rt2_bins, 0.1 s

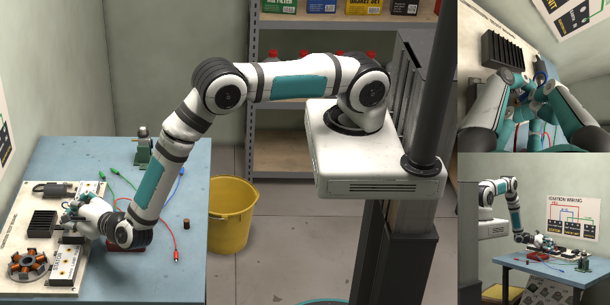R 773 58 74, 74 -62 -24, -63 -77 6, 6, tips 0 -7 134, -15 5 113, 6 9 131, -7 13 133, 20 8 89. Base. Camera 377 1340 1145, -1 -82 -57, -100 0 1

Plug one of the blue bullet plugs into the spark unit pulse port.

0 128 128 127 128 128 128 255 128 128 128 128 128 128 128 128 128 128 128 128 128 128 128 128 128 128
